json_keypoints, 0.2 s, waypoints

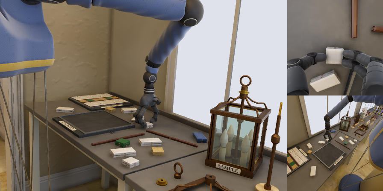R 689 -325 19, 0 0 -100, -97 25 0, 42, tips 0 -35 159, 15 30 160, -15 30 160. Base. Camera -726 -1179 553, 83 52 -22, 54 -84 6
{"arm": {"points": [689.0, -325.7, 139.2, 719.0, -333.2, 19.2, 659.1, -317.7, 19.2], "thumb": [0.0, -34.8, 159.1], "index": [15.2, 29.5, 159.8], "middle": [-15.2, 29.5, 159.8]}, "base": [0.0, 0.0, 0.000]}

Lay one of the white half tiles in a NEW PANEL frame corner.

{"arm": {"points": [689.9, -324.4, 141.3, 712.1, -330.9, 21.2, 666.7, -318.9, 21.3], "thumb": [0.0, -30.9, 156.8], "index": [15.2, 25.5, 158.8], "middle": [-15.2, 25.5, 158.8]}}
